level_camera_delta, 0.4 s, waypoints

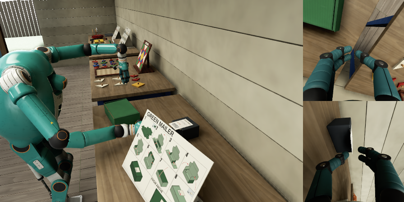R 34 639 1032, 99 0 13, 0 -100 -1, 22, tips 0 -20 146, 12 19 147, -12 19 147. L -217 543 1521, -2 100 1, -62 -2 78, 8, tips 0 13 145, 12 -12 147, -12 -12 147. Base. Camera 1500, -1 42 91, 100 3 0

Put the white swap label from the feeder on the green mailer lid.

R552506505500501500495t500503500i500497500m500496500 L500500500500500500501t500500500i500500501m500500500 B500500500
